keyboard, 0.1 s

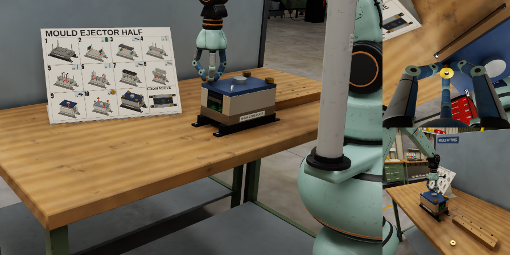R 70 334 1331, 0 100 -1, 89 -1 -46, 19, tips 0 -16 145, 15 9 145, -18 9 145. Base. Camera 1380, 1 35 94, 100 -4 0

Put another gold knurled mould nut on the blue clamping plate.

> z4 thumb 0 -2 0 index 1 1 0 middle -2 1 0
